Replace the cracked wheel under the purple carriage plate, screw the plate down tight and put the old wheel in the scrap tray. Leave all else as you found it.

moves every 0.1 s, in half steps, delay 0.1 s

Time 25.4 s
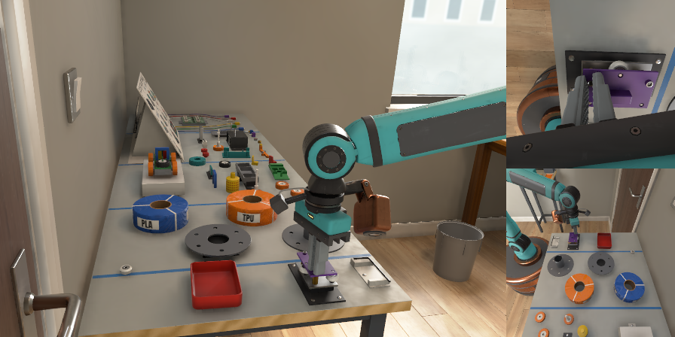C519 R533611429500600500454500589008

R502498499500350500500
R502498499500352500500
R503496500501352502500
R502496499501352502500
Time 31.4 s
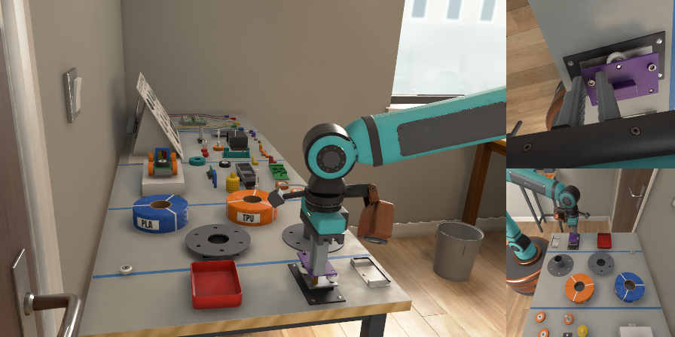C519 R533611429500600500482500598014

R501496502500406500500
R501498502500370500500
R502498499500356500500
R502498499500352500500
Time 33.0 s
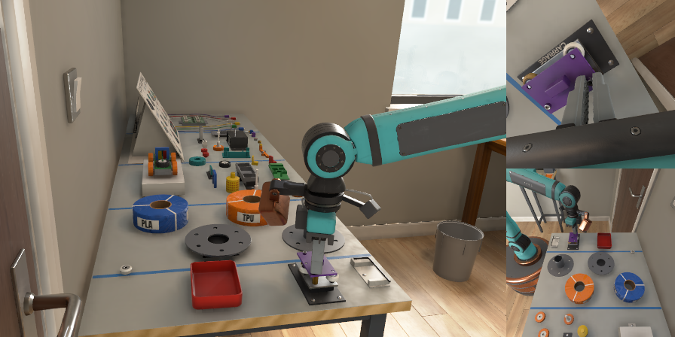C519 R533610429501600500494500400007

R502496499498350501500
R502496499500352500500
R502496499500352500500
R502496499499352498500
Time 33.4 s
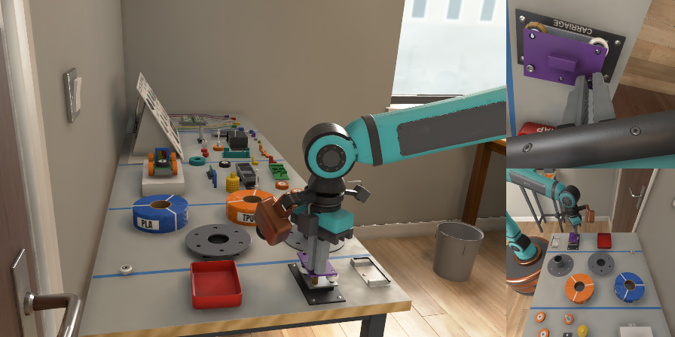C519 R533610429500600500570500429007

R502496499499350498500
R502496499499350498500
R502496499498350501500
R502496499498352501500
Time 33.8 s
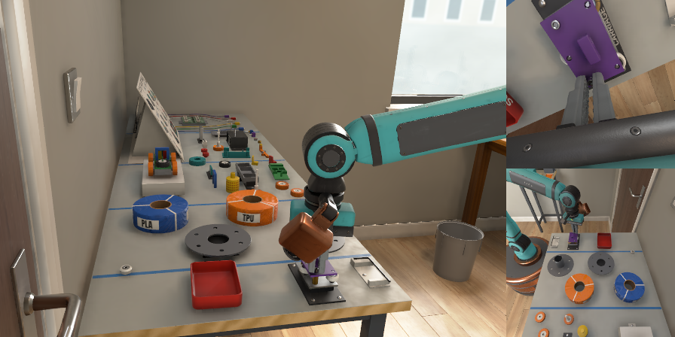C519 R533610429500600500600500505007

R502496499500352500500
R502496499500352500500
R502496499500358500500
R502496499500398500500
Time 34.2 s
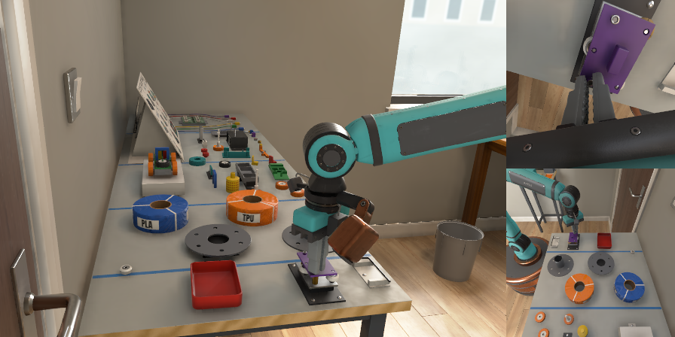C519 R533610429500600500564500577007

R502496499500450500510
R502496499500522500507
R502498499500580500500
R503498500500620500500
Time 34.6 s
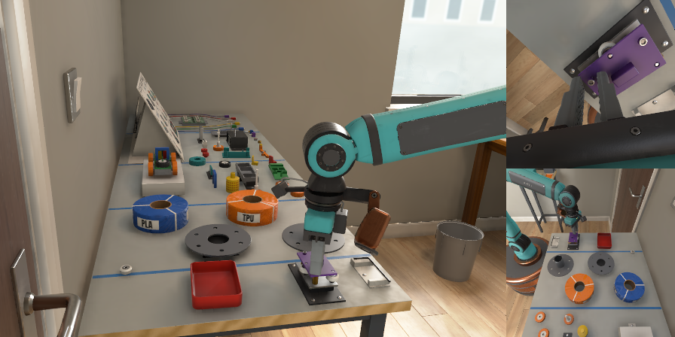C519 R533610429500600500529500596015

R503498500500636500500
R503498500500642500500
R503498500500642500500
R502498499500642500500
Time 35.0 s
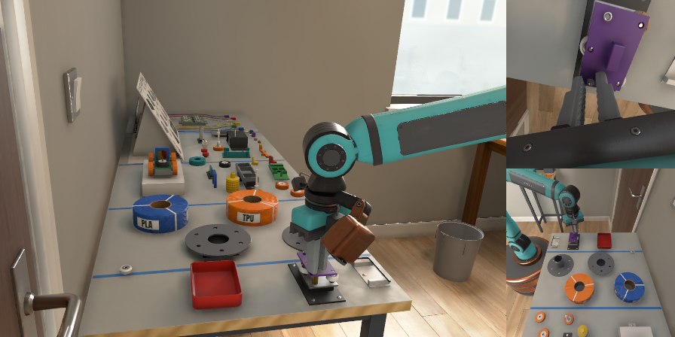C519 R533610429500600500578500562014

R502498499500642500500
R502498499500642500500
R503498500500642500500
R501498502500642500500
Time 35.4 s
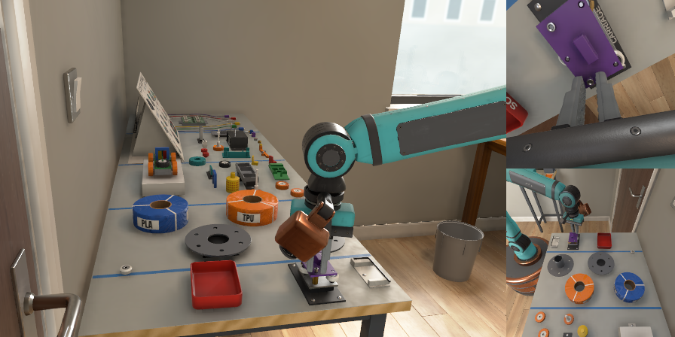C519 R533610429500600500597500477014

R501498502500644500500
R502498499500644500500
R502498499500642500500
R502498499500642500500
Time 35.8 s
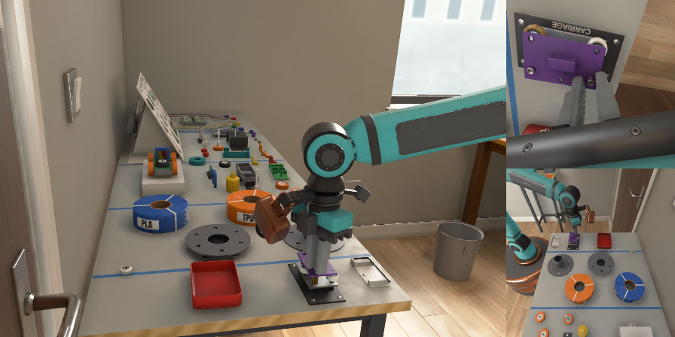C519 R533610429501600499560499420014

R502498499502642499500
R502498499502642499500
R502498499502642499500
R503498500503642500500
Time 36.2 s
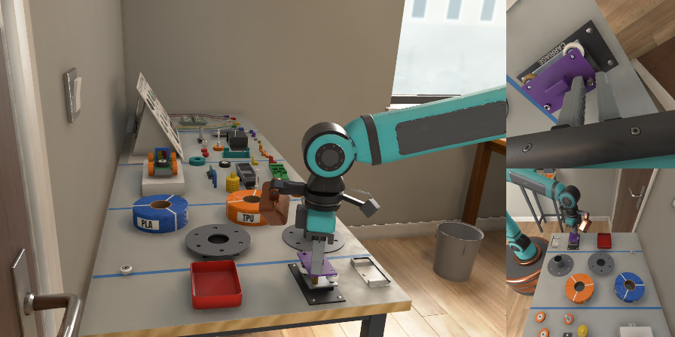C519 R533610429501600499474499403014

R503498500500642500500
R503498500500642500500
R502498499500642500500
R502498499502644499500
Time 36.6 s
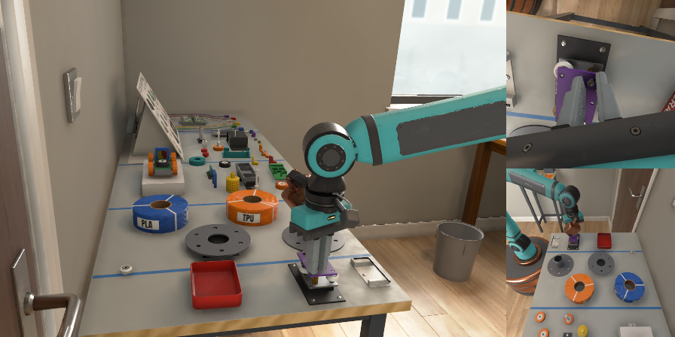C519 R533610429500600499413500451014

R502498499502644499500
R500498500502642499500
R500498500500634500500
R502498499500598500500
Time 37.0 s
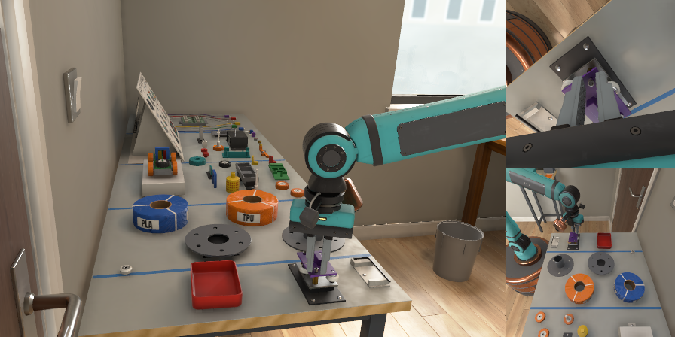C519 R533610429500600500404500529014

R503498500
hold
hold
hold
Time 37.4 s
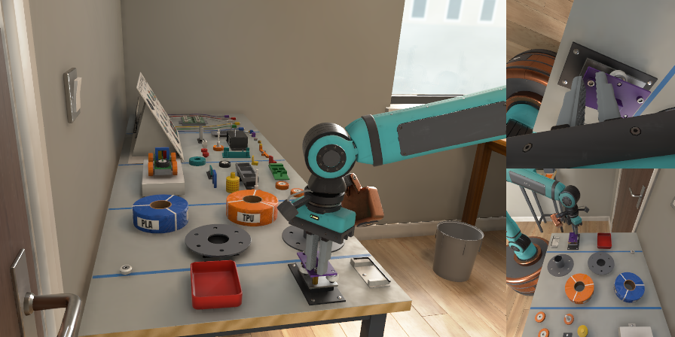C519 R533610429500600500425500566014

hold
R502498499500456500486
R502498499500410500500
R502498499500374500500
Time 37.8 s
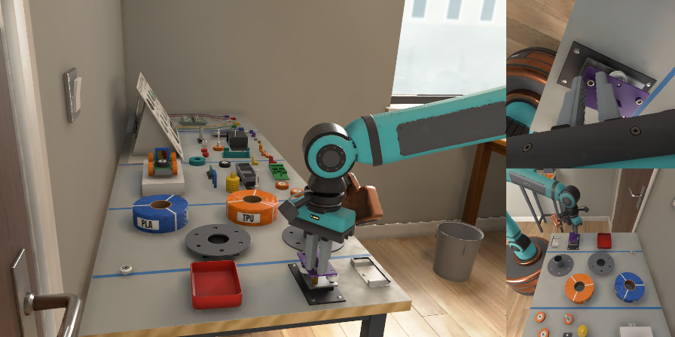C519 R533610429500600500419500558008

R502498499500360500500
R502498499498356501500
R502498499498356501500
R502498499498354501500
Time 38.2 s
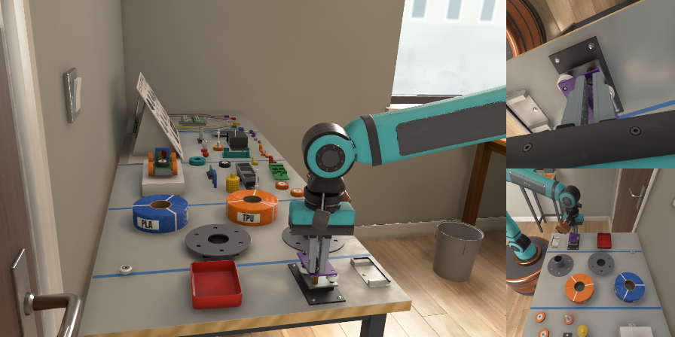C519 R533610429500600500401500485007

R502498499501354502500
R502498499500354503500
R502498499498356501500
R502498499498356501500
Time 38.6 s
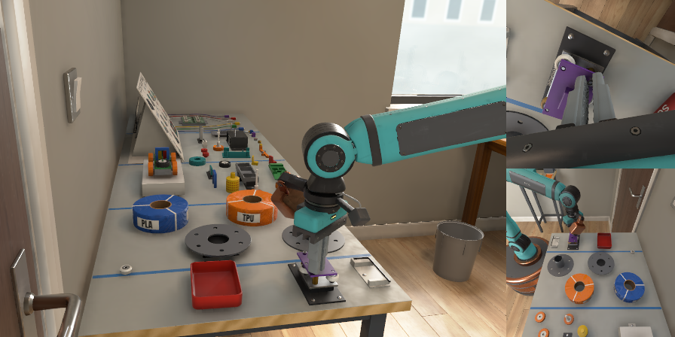C519 R533610429500600500444500417007

R502498499498356501500
R502498499498356501500
R502498499498354501500
R502498499498354501500
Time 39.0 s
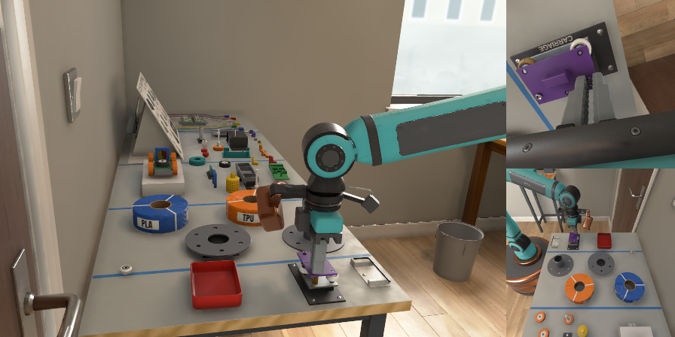C519 R533610429500600500521500402007

R502498499498354501500
R502498499498356501500
R503498500500356500500
R503498500500356500500
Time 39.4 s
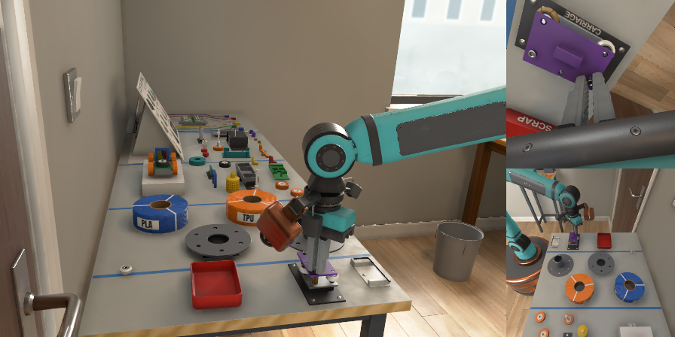C519 R533610429500600500586500448007

R503498500500354500500
R502498499500354500500
R502496499500352500500
R502496499500352500500
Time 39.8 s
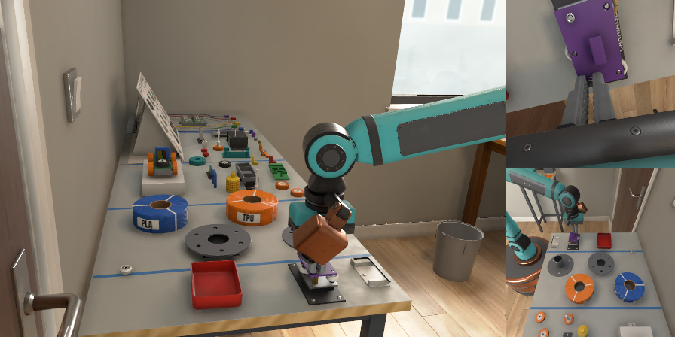C519 R533610429500600500596500527007

R502496499500358500500
R502496499500398500500
R502496499500442500510
R503496500500478500507
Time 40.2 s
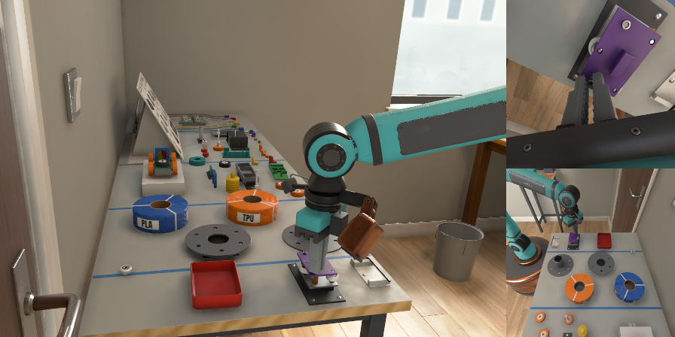C519 R533610429500600500555500584007

hold
hold
hold
hold
R500494500500522500500
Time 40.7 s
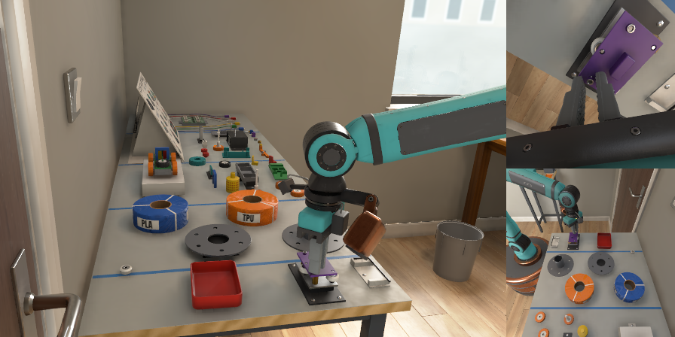C519 R533610429500600500550500586014

R500490500500550500500
R502484499500586500500
R502482499500614500500
R501480502500634500500
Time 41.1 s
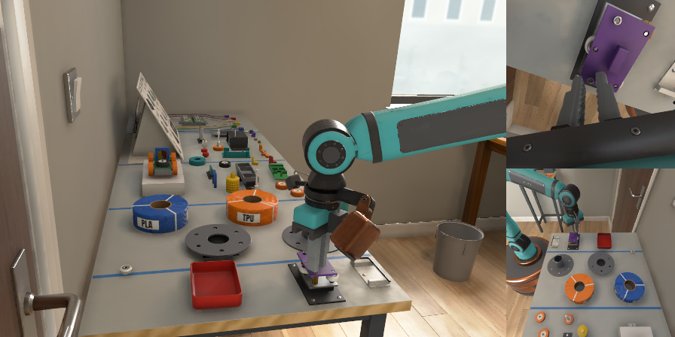C519 R533609429500600500574500568014

R500480507500642500500
R499482513500644500500
R499484516500644500500
R498488518500644500500
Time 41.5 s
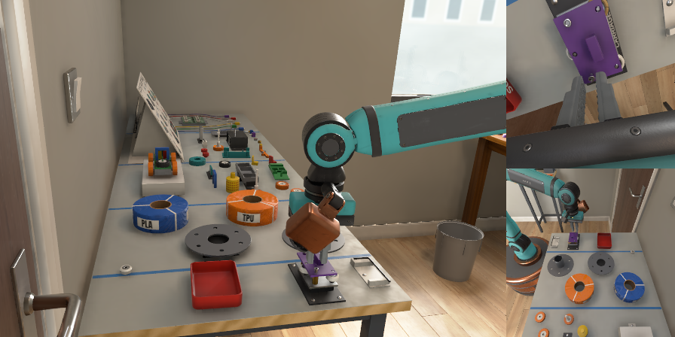C519 R533606431500600500600500496014

R497492520500646500500
R498494521500646500500
R496496522500646500500
R498496521502644499500
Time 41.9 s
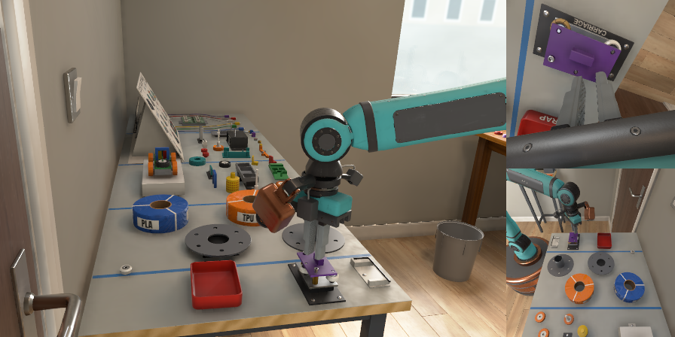C519 R532605434500600499565499424014

R498496521502644499500
R497498520503644500500
R496498522503646500500
R496498522503646500500
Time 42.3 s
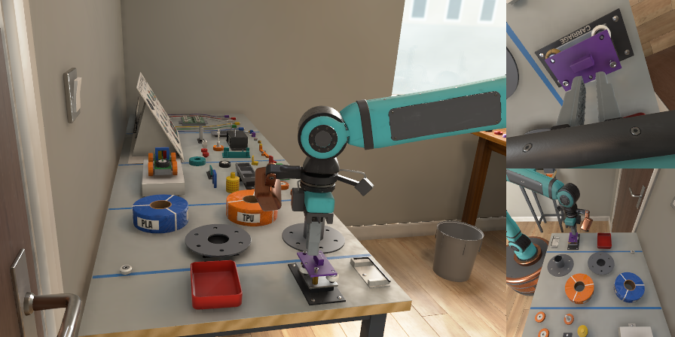C519 R532605437500600499490500401014

R496500522500646500500
R497500520500644500500
R497502520500644500500
R497502520502644499500
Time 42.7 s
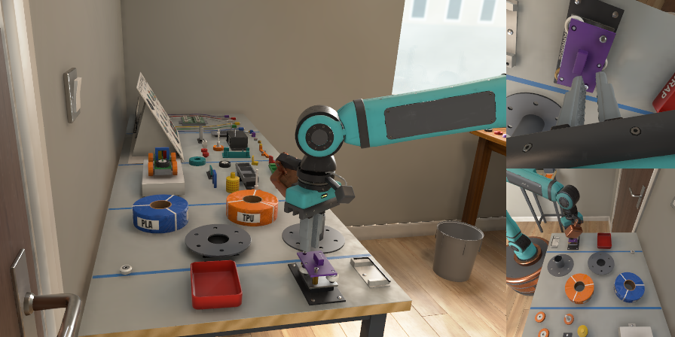C519 R531605441500600499420500440014

R498504521502646499500
R497506520502646499500
R498510518500646500500
R499512513500644500500
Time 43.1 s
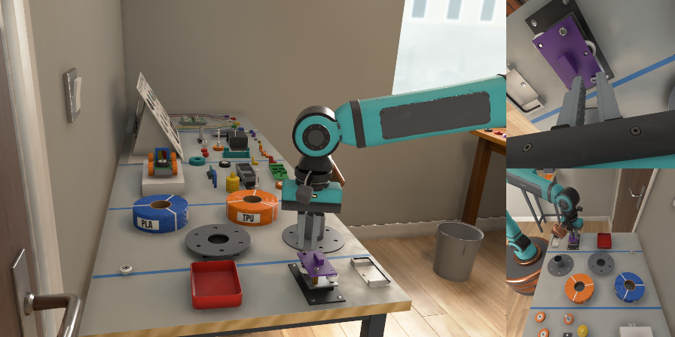C519 R530606444500600500401500517014

R500516510500644500500
R501518504500644500500
R501520502500642500500
R502516499500622500500
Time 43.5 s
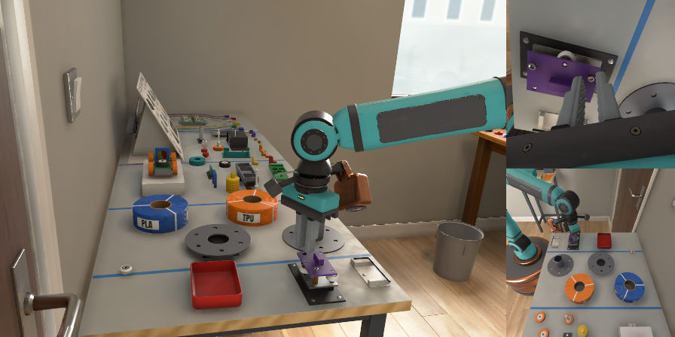C519 R530609446500600500444500583014

R502512499499596498500
R502506499499560498500
hold
R503500500500512500500
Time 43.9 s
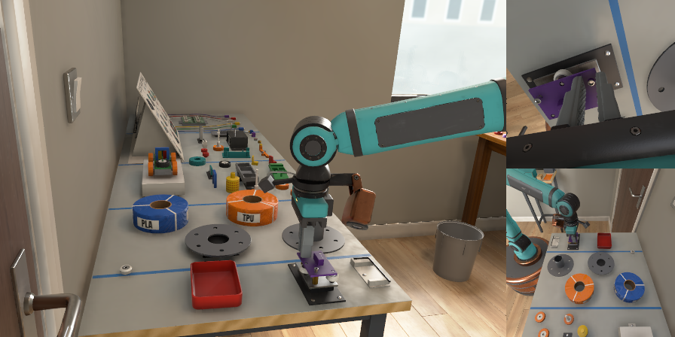C519 R530611446500600500493500600014

hold
hold
hold
R502498499500500500486
hold
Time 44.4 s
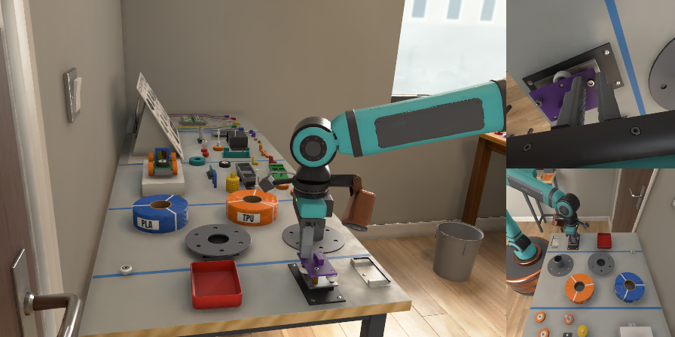C519 R530611446500600500496500600014

hold
hold
R502498499500474500500
R502498499500430500500
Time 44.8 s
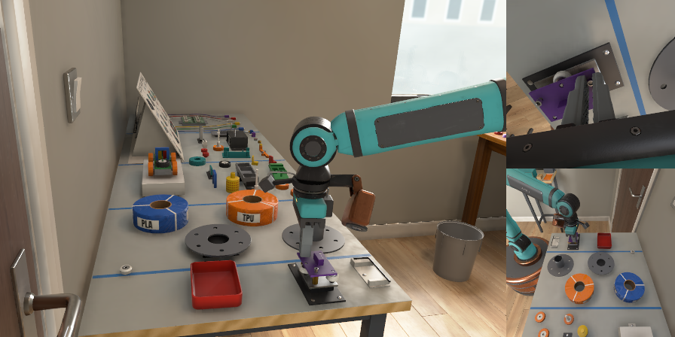C519 R530611446500600500495500600007

R502498499500388500500
R502498499500364500500
R502498499501380502500
R502498499501422502500
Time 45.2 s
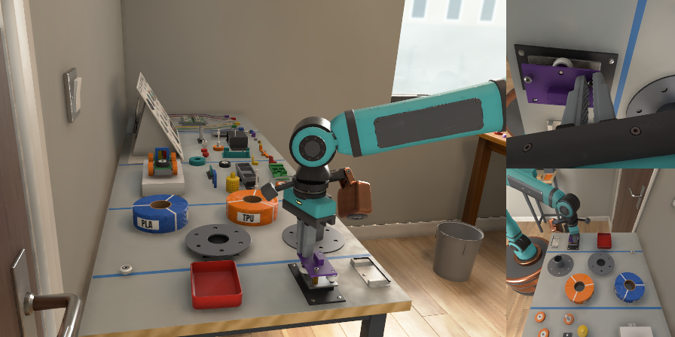C519 R530611446501600499441501581008

R502496499501462502500
hold
hold
hold
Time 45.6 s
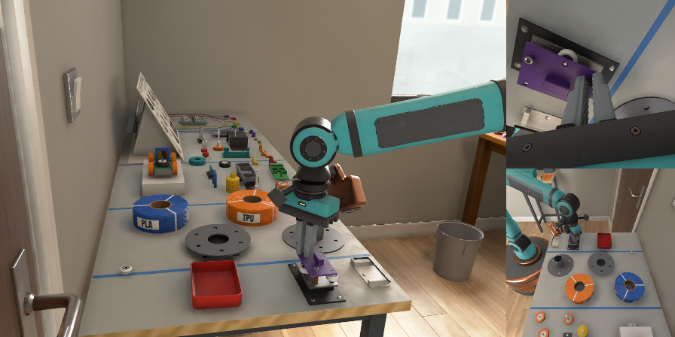C519 R530612446500600500423500564007

R502496499500454500500
R502496499500408500500
R502498499500370500500
R503498500498364501500
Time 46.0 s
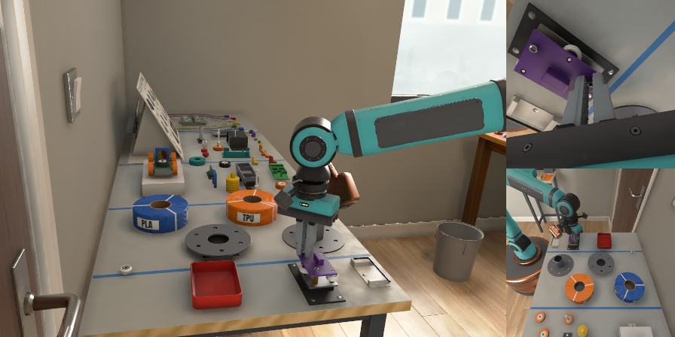C519 R530611446500600500408500539007

R503498500498398501500
hold
hold
hold
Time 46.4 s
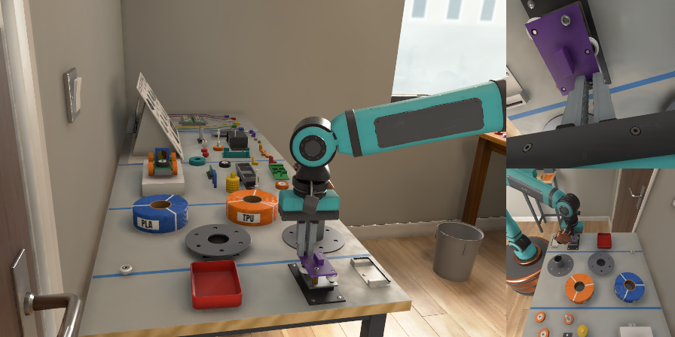C519 R530611446500600499401500487008

R502498499
hold
R502498499500474500500
R502498499500430500500
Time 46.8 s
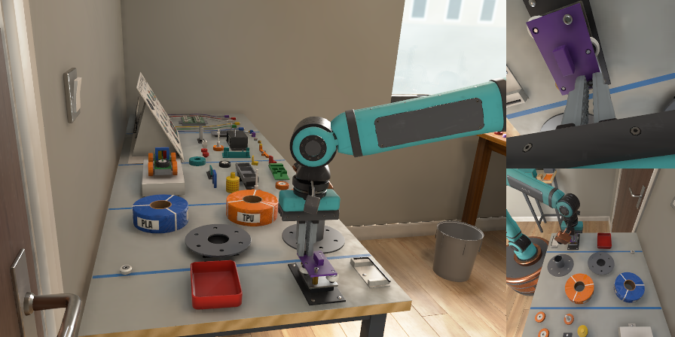C519 R530611446500600499401500485007

R502498499501388502500
R502498499501364502500
R502498499500380503500
R502498499500422500500
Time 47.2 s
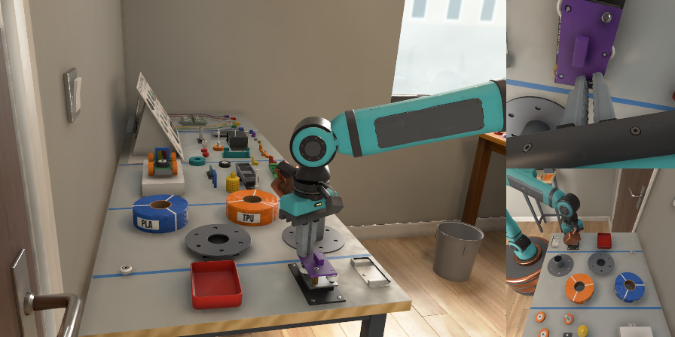C519 R530611446501600500420500440008

R502498499498462501500
hold
hold
hold
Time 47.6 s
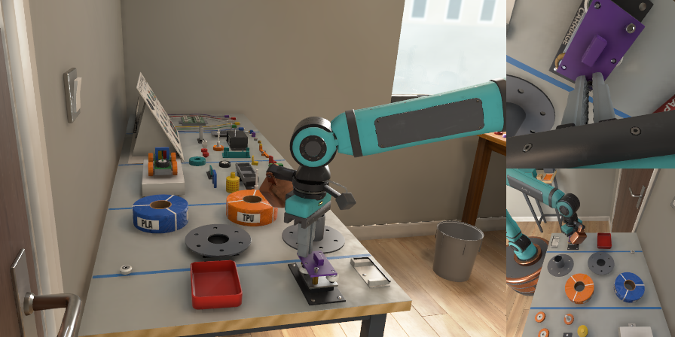C519 R530611446500600499445500417007

hold
R502498499500500500510
R502498499500500500507
hold
hold
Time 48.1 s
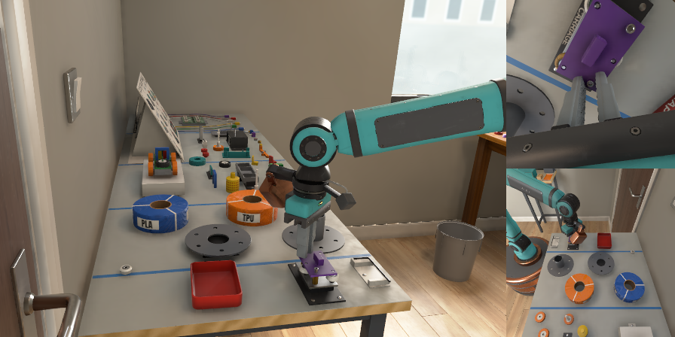C519 R530612446500600499445500416014

R502496499
R502490499
R502482499
R502474499
R503470500
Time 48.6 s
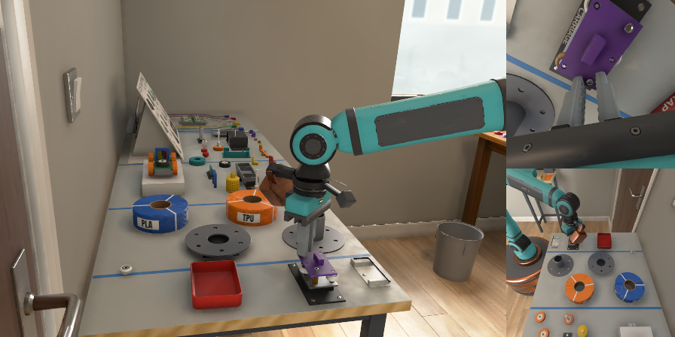C519 R530610446500600499445500416014

R506476501502494499500
R511482502504486499500
R524486503508468497500
R540488504512448496500
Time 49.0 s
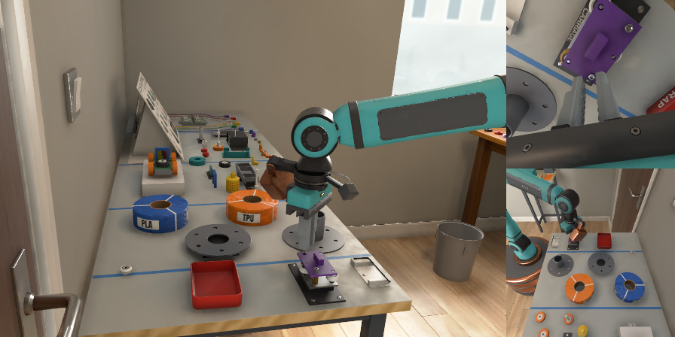C519 R530607446501600501449501414014

R556488507517424496500
R572490508521402495500
R581492511526386499500
R587494512528376502500
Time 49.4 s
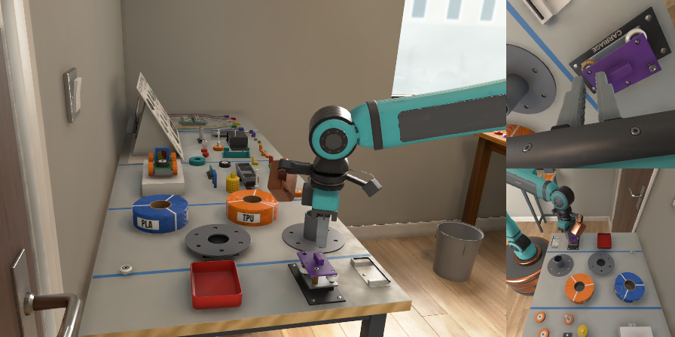C519 R539605447501599510490510401014

R589498511527370507500
R586500507526370513500
R581504504523374515500
R577504502520382518500
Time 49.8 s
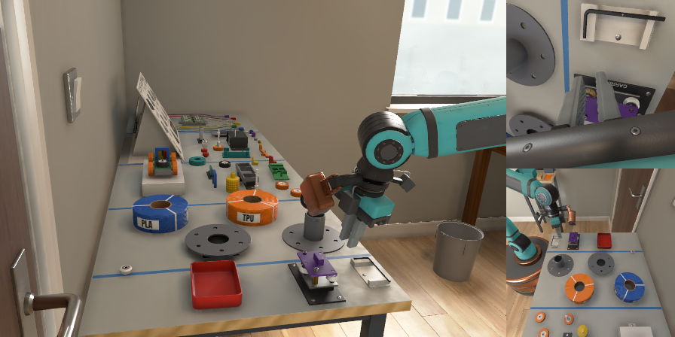C519 R551605449487597520549524416014

R569506500516392518500
R563510499509402520500
R558512495507408520500
R554516496505412521500
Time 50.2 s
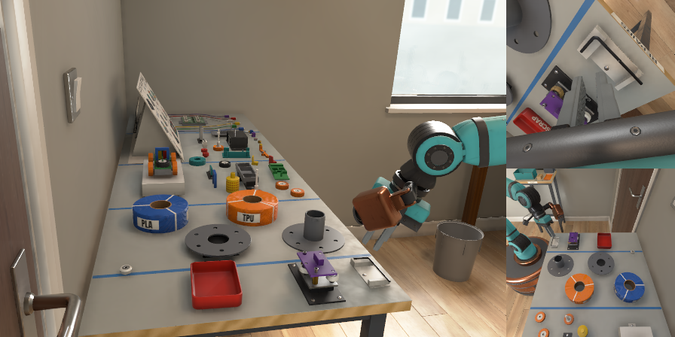C519 R564607448464592512587538469014

R550518494504416519500
R538520495502430516500
R527520496501446512500
R513514498500466507500
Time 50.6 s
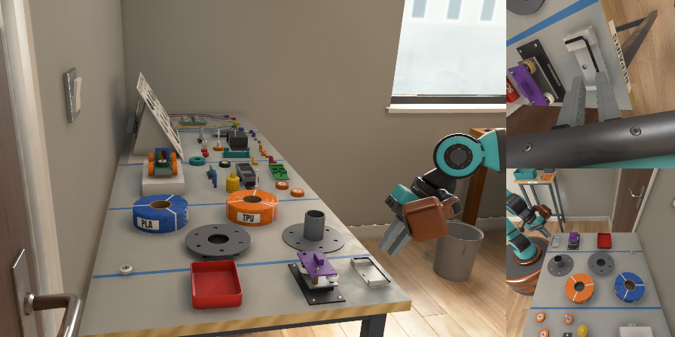C519 R571610448453588497588547505014

hold
R504502499500492503500
hold
hold
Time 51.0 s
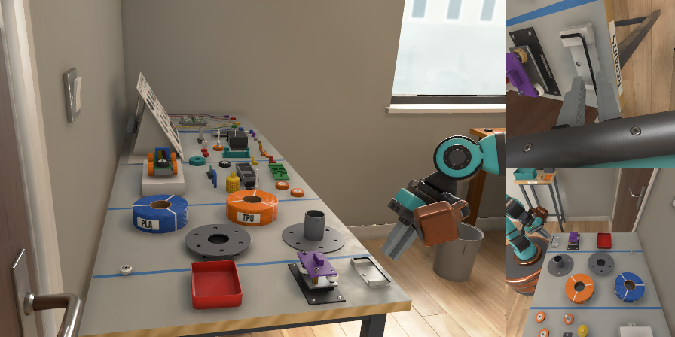C519 R573612447451587490585550518014

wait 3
R496506498
R492516496
R484528492499500498500
R481534491
